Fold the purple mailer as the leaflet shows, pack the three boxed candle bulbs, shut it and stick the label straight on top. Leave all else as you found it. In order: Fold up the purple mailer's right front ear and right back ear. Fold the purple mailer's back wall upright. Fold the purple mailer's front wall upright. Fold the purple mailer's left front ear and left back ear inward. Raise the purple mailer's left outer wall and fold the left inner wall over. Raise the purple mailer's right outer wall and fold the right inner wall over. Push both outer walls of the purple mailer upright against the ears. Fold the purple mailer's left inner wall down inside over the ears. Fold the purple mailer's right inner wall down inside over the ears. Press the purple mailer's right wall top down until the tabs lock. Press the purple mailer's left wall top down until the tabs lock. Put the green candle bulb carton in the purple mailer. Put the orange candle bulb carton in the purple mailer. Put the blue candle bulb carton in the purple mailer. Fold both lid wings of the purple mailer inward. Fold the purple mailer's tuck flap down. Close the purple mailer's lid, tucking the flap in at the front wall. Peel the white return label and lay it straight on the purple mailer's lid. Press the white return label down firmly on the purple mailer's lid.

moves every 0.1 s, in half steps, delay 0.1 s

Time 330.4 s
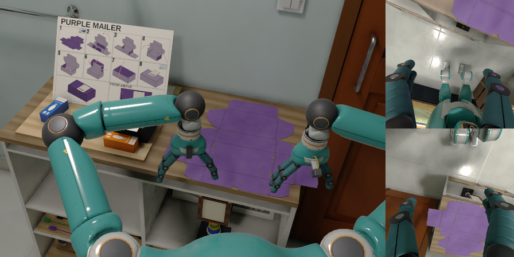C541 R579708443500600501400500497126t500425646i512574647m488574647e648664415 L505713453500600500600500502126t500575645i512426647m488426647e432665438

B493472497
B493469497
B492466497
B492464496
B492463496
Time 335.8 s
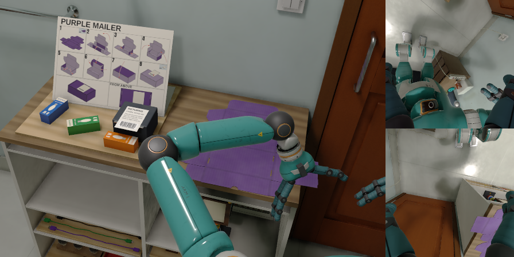C541 R637708429500600501400500501126t500399626i512601630m488601630e704664399 L586715435549583473585460534126t500602626i512398629m488398629e486674431

L553474525461458460500e485530496
L547468540459454460500e481528495
L540468559457450459500e483534495
L529468576457446459500e479530492
L516472592457440461500e481534493
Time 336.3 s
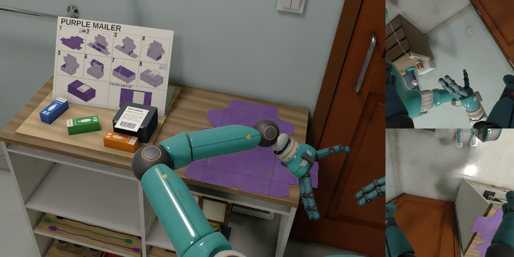C541 R637708429500600501400500501126t500399626i512601630m488601630e704663399 L601706443585548476546457578126t500602626i512398629m488398629e482681430

L500482606454436463500e478534490
L482492619454434463500e482534491
L462504631454430464500e480530488
L442524635453428468500
L427532636458426472500
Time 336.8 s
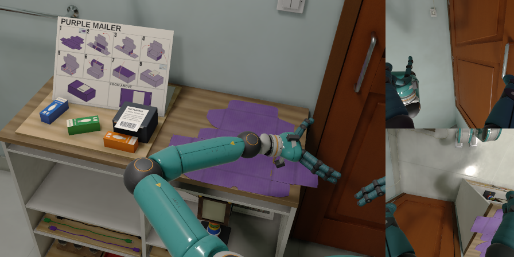C541 R637708429500600501400500501126t500399626i512601630m488601630e704664399 L599702474597513520481492598126t500602626i512398629m488398629e476690427

L419534637465424478500e497522497
L416534632471424486500e505510504
L416538618476430497500e516504511
L428534596479440509500e521498514
L448522575481454517500e528492518
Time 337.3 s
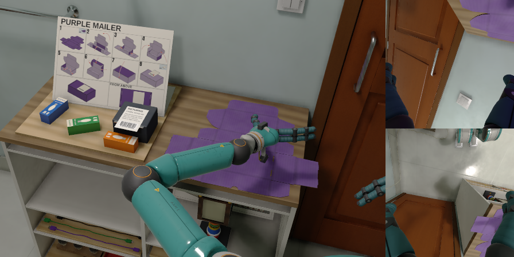C541 R637708429500600501400500501126t500399626i512601630m488601630e704664399 L577711511566513574426527562126t500602626i512398629m488398629e476694427

L466516555481466524500e535486522
L477516537478474527500e536482520
L482524520474480528500e538482521
L488526507469486529500e536482518
L495530496465494528500e533486515
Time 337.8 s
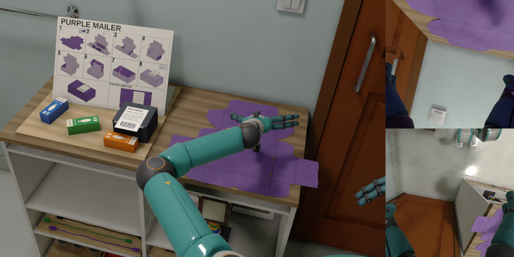C541 R637708429500600501400500501126t500399626i512601630m488601630e704663399 L567718525536540584407517531126t500602626i512398629m488398629e484691432

L502526484466500526500e535484516
L501526475465502523500e532480513
L487520473463502523500e525482509
L456518478461500522500e512486503
L424512483461496522500e499486498
